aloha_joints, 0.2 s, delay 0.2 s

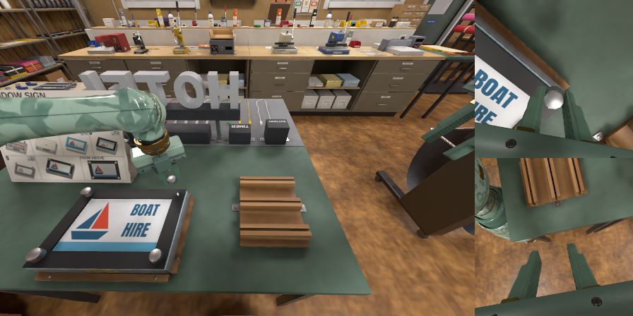R joints 124 81 -83 104 -101 130 -102, 399 -365 275, 1 44 -90, 100 0 1, 35. L joints 113 45 -103 113 126 -99 127, 464 189 95, 1 0 -100, 49 -87 0, 24. Torso joints 263. Base. Head 0 44. Camera 180 0 452, 72 0 -70, 0 -100 0
[1.974, 0.784, -1.795, 1.980, 2.208, -1.733, 2.220, 0.22, 2.158, 1.409, -1.453, 1.823, -1.770, 2.265, -1.774, 0.32, 0.263, 0.000, 0.000, 0.000, 0.001, 0.768]

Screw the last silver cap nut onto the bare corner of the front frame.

[1.971, 0.772, -1.808, 2.066, 2.175, -1.702, 2.302, 0.13, 2.158, 1.408, -1.453, 1.822, -1.770, 2.265, -1.773, 0.32, 0.263, 0.000, 0.000, 0.000, 0.001, 0.768]
